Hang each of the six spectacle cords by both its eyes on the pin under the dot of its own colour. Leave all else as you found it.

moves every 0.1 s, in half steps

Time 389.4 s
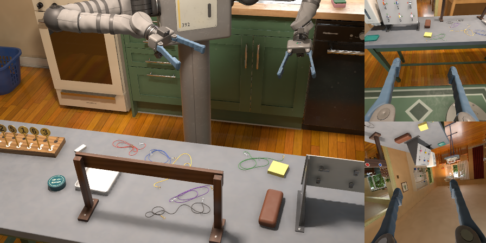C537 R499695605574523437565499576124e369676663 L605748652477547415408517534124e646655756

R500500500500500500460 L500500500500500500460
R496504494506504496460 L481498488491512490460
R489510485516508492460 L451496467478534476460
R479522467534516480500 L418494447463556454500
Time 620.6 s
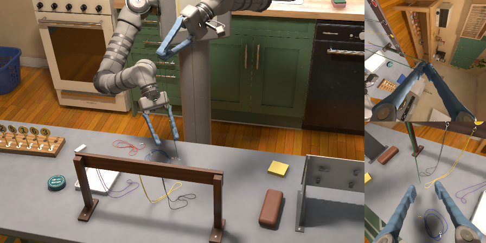C537 R474748555529569434408500460050e407744653 L475658543431541440470409473000e562660649

hold
hold
hold
hold
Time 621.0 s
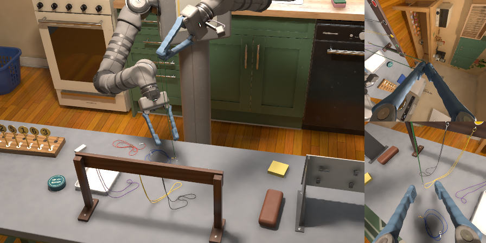C537 R474748555529569434408500460050e407744653 L475658543431541440470409473000e562660649

hold
hold
hold
hold
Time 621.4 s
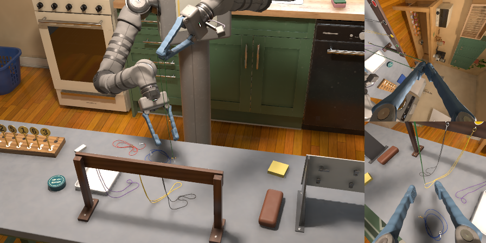C537 R474748555529569434408500460050e407744653 L475658543431541440470409473000e562660649

hold
hold
hold
hold
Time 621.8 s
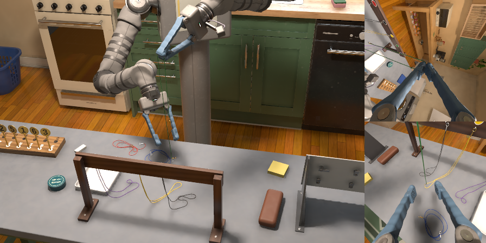C537 R474748555529569434408500460050e407744653 L475658543431541440470409473000e562660649

hold
hold
hold
hold
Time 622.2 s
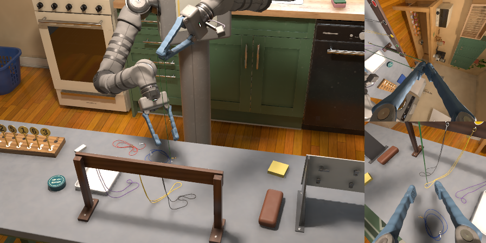C537 R474748555529569434408500460050e407744653 L475658543431541440470409473000e562660649

hold
hold
hold
hold
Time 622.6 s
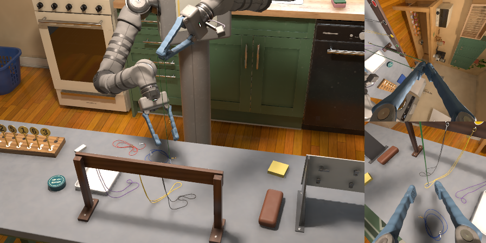C537 R474748555529569434408500460050e407744653 L475658543431541440470409473000e562660649

hold
hold
hold
hold
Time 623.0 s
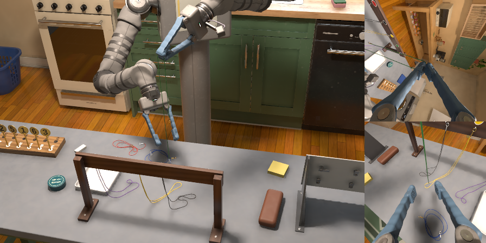C537 R474748555529569434408500460050e407744653 L475658543431541440470409473000e562660649

hold
hold
hold
hold
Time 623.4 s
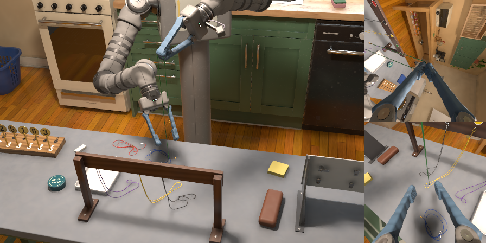C537 R474748555529569434408500460050e407744653 L475658543431541440470409473000e562660649

hold
hold
hold
hold
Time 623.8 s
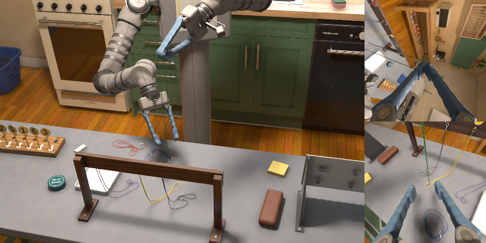C537 R474748555529569434408500460050e407744653 L475658543431541440470409473000e562660649

hold
hold
hold
hold
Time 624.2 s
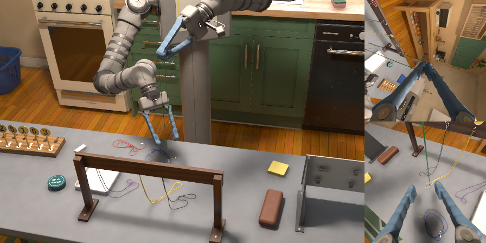C537 R474748555529569434408500460050e407744653 L475658543431541440470409473000e562660649

hold
hold
hold
hold
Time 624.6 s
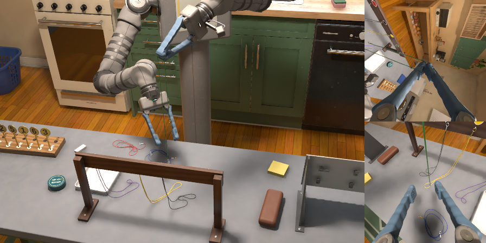C537 R474748555529569434408500460050e407744653 L475658543431541440470409473000e562660649

hold
hold
hold
hold
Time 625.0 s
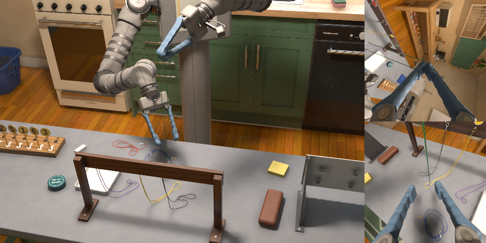C537 R474748555529569434408500460050e407744653 L475658543431541440470409473000e562660649

hold
hold
hold
hold
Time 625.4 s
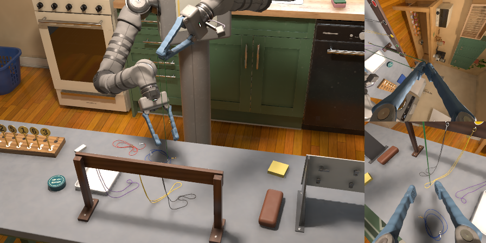C537 R474748555529569434408500460050e407744653 L475658543431541440470409473000e562660649

hold
hold
hold
hold
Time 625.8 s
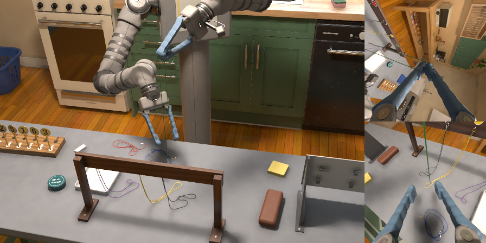C537 R474748555529569434408500460050e407744653 L475658543431541440470409473000e562660649

hold
hold
hold
hold
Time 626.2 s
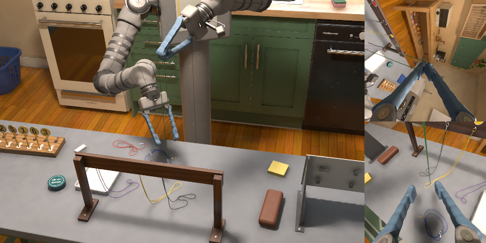C537 R474748555529569434408500460050e407744653 L475658543431541440470409473000e562660649

hold
hold
hold
hold
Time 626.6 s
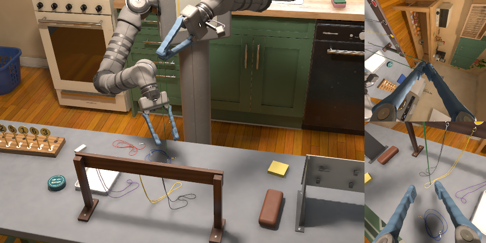C537 R474748555529569434408500460050e407744653 L475658543431541440470409473000e562660649

hold
hold
hold
hold
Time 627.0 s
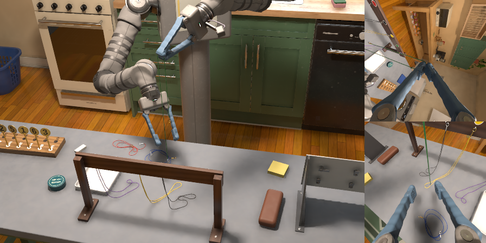C537 R474748555529569434408500460050e407744653 L475658543431541440470409473000e562660649

R502504496500510500480
R506508492500522500500
R509518482500540500500
R510524476500556500500
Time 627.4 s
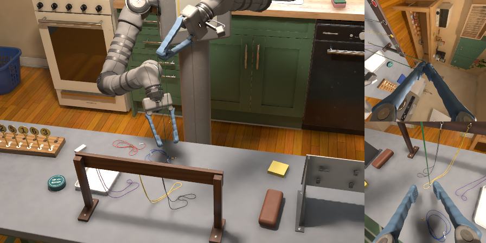C537 R475750553520570431404500473031e411745652 L475658543431541440470409473000e562660649

R508528471500570500500
R507532468499578502500
R500532468499582502500
R493534469499584502500
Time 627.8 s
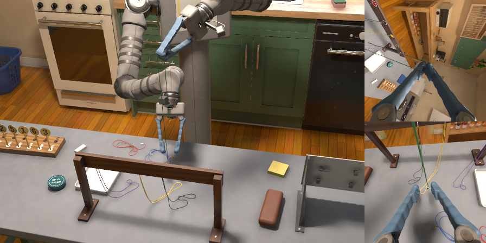C537 R475755548490570429401500514030e429749648 L475658543431541440470409473000e562660649

R487532473499582502500
R485530479499578502500e615480478
R486524486499564502500
R489518491499546502500
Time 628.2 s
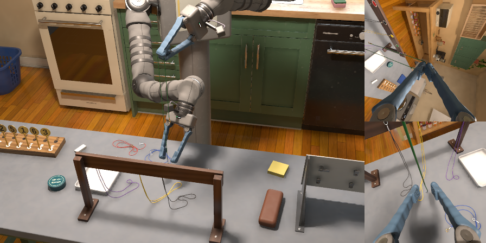C537 R473760544462570439415500553030e448746645 L475658543431541440470409473000e562660649

R493512497499528502500
hold
hold
hold
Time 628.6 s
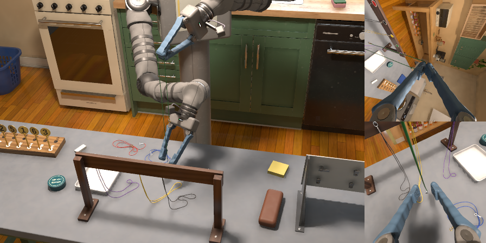C537 R472761544457570443420500560030e453744644 L475658543431541440470409473000e562660649

R498500499
hold
hold
hold
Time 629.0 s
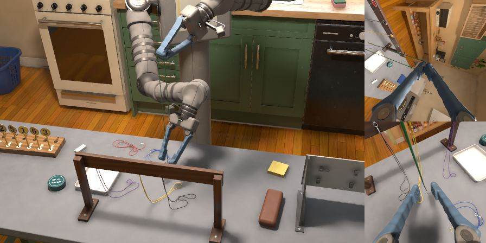C537 R472761544457570443420499560030e453744644 L475658543431541440470409473000e562660649

R498500499
hold
hold
hold
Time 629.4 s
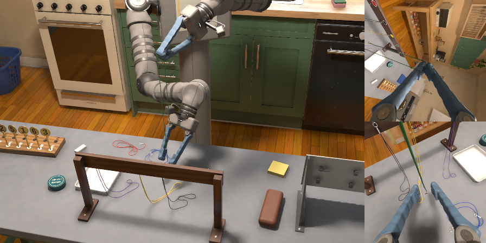C537 R472761544457570443420499560030e453744644 L475658543431541440470409473000e562660649

hold
hold
R500500500500500500486
R497500501
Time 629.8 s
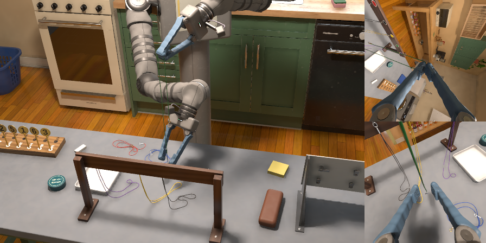C537 R472761544457570443420499560030e453744644 L475658543431541440470409473000e562660649

hold
R497500503
R499500502500500500481
R499500502
